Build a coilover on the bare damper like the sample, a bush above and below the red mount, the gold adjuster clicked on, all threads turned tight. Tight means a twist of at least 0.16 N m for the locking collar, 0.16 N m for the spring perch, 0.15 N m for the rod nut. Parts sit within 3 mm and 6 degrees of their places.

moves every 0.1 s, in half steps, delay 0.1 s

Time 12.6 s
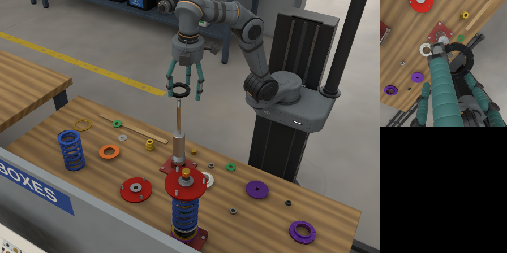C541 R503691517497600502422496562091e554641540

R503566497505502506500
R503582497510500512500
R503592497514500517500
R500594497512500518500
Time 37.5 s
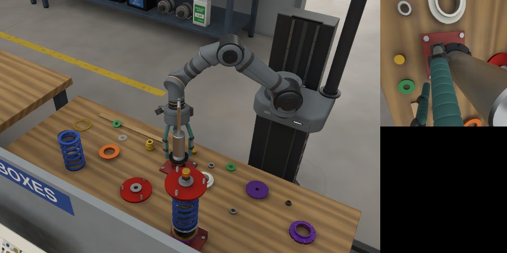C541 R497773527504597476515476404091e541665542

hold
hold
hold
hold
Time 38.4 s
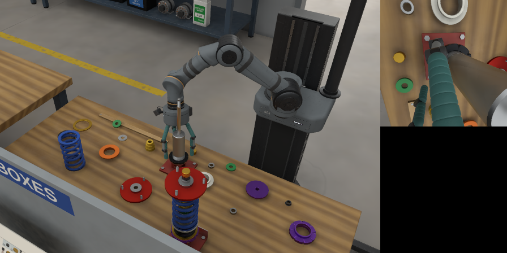C541 R497773527507597477529476407105e538666541

R481502487500404500500
R483502483500396500500
R486500480500394500500
R488500476500394500500
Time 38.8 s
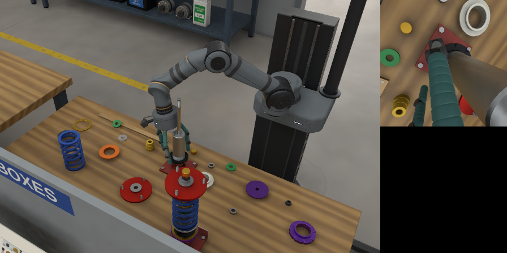C541 R493773524521597488583476449105e527671536

R494502477498394501500
R500500474498394501500
R505500475498394501500
R509500477501394502500
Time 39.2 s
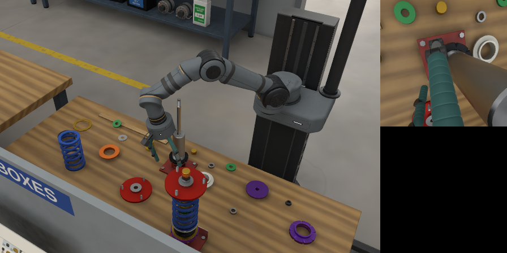C541 R492773518524597506594475524105e525673526

R515500480501394502500
R519500482500394500500
R520500486500394500500
R521500491500394500500
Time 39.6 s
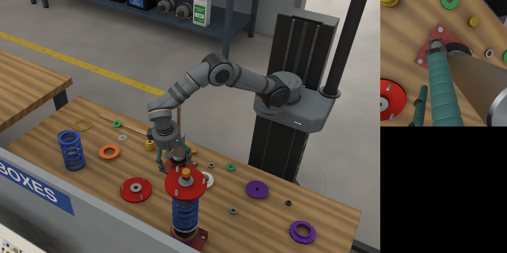C541 R495773514512597521548476584105e533669518

R525498495500394500500
R524498501501396502500
R523500507501398502500
R522500511500400500500
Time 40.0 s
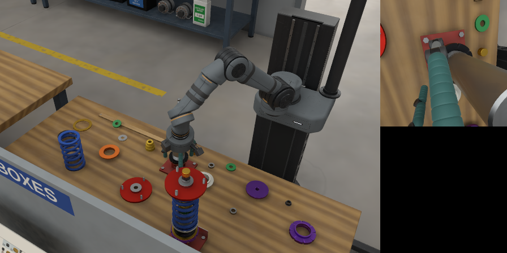C541 R500773514493597523473476593105e544660517

R517500512502412499482
R512498508502436499500
R507500505500464500500
R501500504500488500500
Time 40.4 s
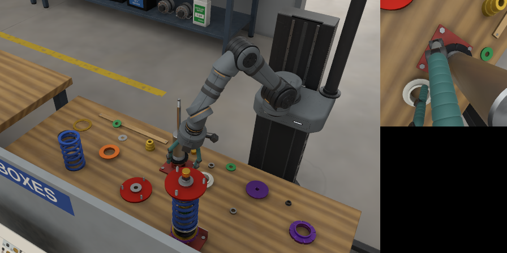C541 R503773516481597516426476563098e549654520

R499500498500506500500
R495500494500524500500
R490502490500548500500
R484502487500572500500
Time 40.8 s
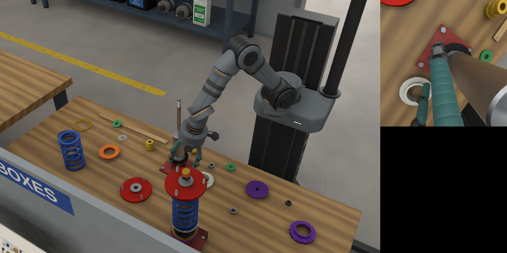C541 R503773516483597517432476569091e548656519

R480502488499588498506
R478502489499594498500
R477502493498594501500
R477502498498596501500
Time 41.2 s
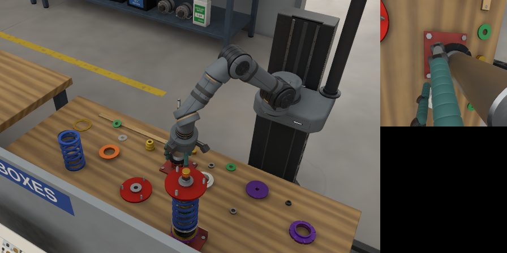C541 R499773514498597525489475596091e539664516

R478500502497596503500
R478500505497596503500
R481500508497596503500
R483502511498596501500
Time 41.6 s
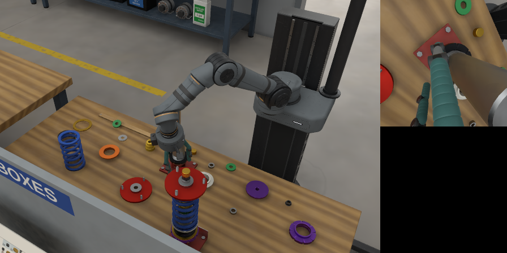C541 R494773515515597520555475579091e529671520

R486502514498598501500
R490500516498596501500
R494500518498596501500
R498502520500596500500e503502539
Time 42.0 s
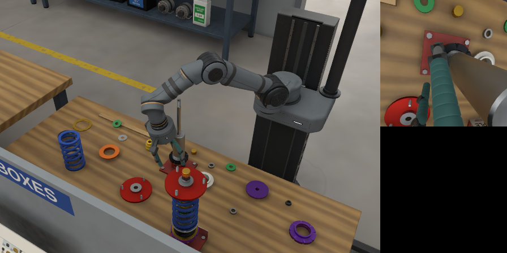C541 R492773519524597506594476523091e524673529

R501502520500598500500
R505502519500598500500
R510502518500598500500
R513500515500596500500
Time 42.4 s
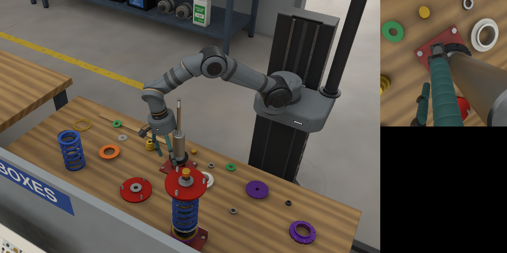C541 R492773524521597489585476454091e528671537

R516500513500594500500
R519500510499592498500
R518500506499582498500
R514500504500562500500
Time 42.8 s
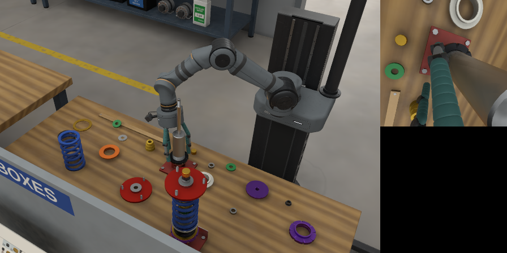C541 R496774526509597477538475411092e538666541

R506500508502538499500
hold
R500500510503506500500
hold
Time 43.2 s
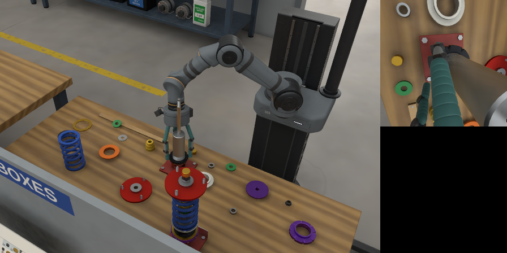C541 R498774526504597475517475405090e541665541

hold
hold
R498500510500502500517
hold
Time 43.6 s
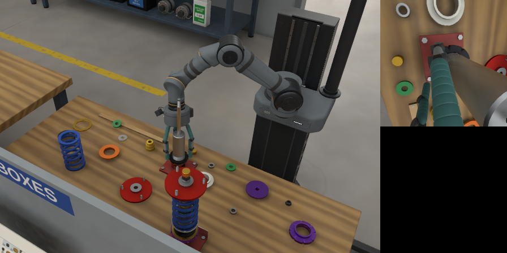C541 R498774526504597475516475404091e541665541

R499500508
hold
hold
hold
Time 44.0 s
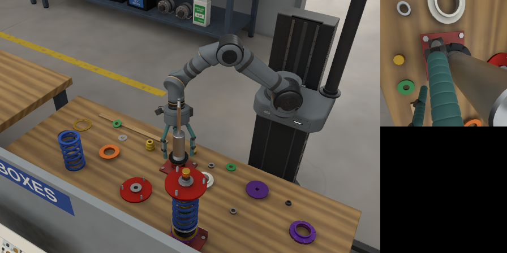C541 R497774527504597476515475404107e541665542

R500488500502498499500
R500468500502494499500
R496452498500486500500
R495446497500472500500
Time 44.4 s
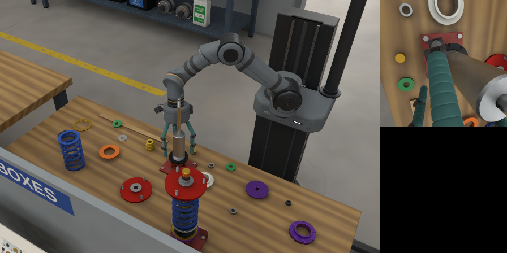C541 R497768527505597476520476405107e542662542

R491442495500458500500
R488434492500448500500
R488430492500444500500
R489428493500442500500
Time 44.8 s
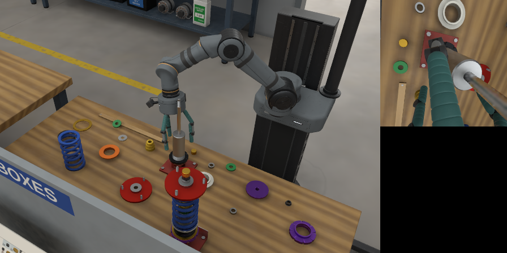C541 R495754525512597480552477418107e540658540

R489426493499442498500
R490424490499442498500
R496422485499442498500
R505416478500444500500
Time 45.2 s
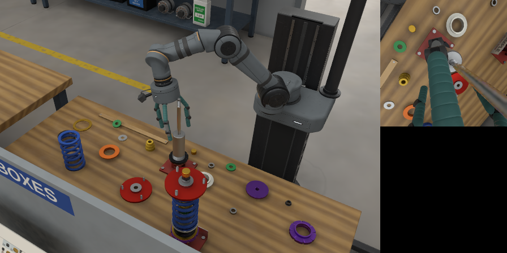C541 R493737523520597487582476447107e537655539

R523424468502450499500
R546442455500454497500
R568468444499460498500
R586496438499468498500
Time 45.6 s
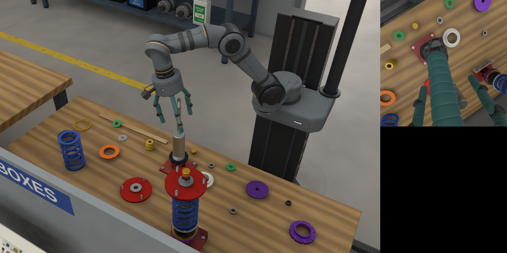C541 R501724515523597494595477478107e542651534

R593518437500476500485
R590530439502482499500
R588536441502482499500
R587538442500480500500
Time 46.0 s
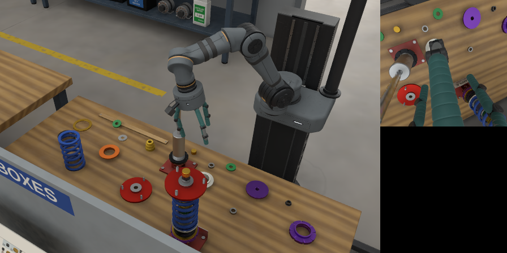C541 R521730501523597498597477493094e557647526

R590540442500476500500
R588538441500474500500
R586538440500472500500
R586540440500468500500
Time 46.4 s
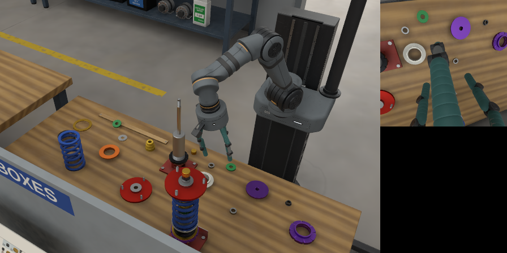C541 R540739489523597503597477512092e568647518

R587540439500464500500
R586540438500462500500
R584540439498462501500
R584540439497460500500
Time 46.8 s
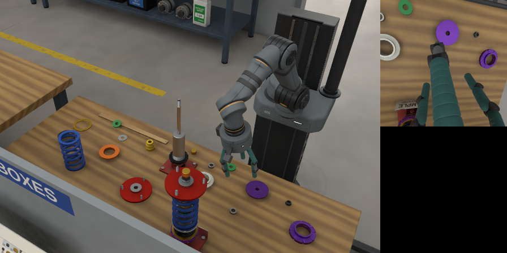C541 R558747475521597510590477538092e578649508

R583540440497460500500
R581540439498460501500
R583540437498460501500
R583540437497460500500
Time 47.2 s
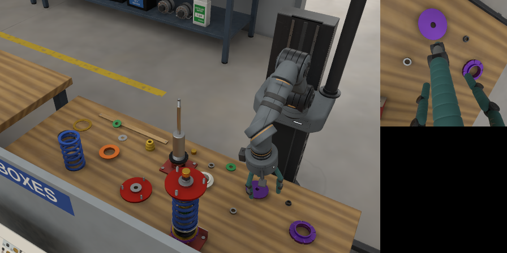C541 R576756462517597516574477563092e587654496

R583540437499460498500
R583540437497460500500
R583540437497460500500
R583540440497460500500
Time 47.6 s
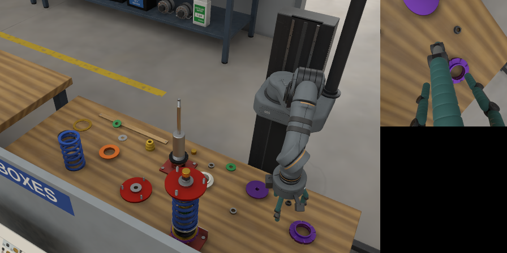C541 R594765449512597520551477583092e598663484

R574536445497464500500
R557528456497472500500
R534516472497482500500
R513506487
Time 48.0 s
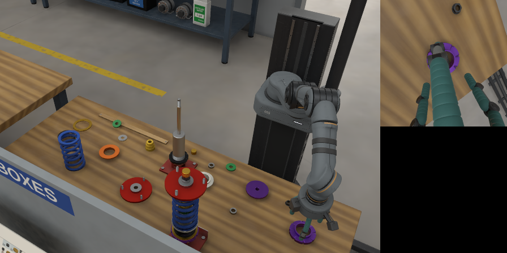C541 R607771439507597522532477592092e607673476

hold
hold
hold
hold
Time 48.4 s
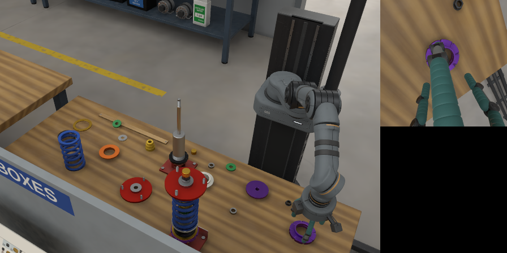C541 R607771439507597521532478592092e607673476

hold
R497500500
hold
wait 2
R499516498500496500500
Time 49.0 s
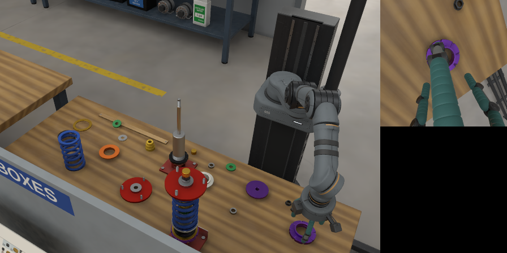C541 R607771439507597521532478592092e606673476

R497532497500492500500
R498544494500490500500
R498544494500490500475
R500540497
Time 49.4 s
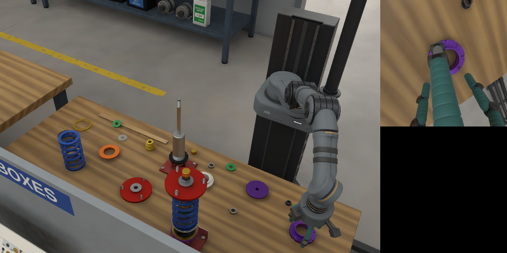C541 R606780438506597522526477594092e606678473

R500532497
R502518499
R500506500
hold
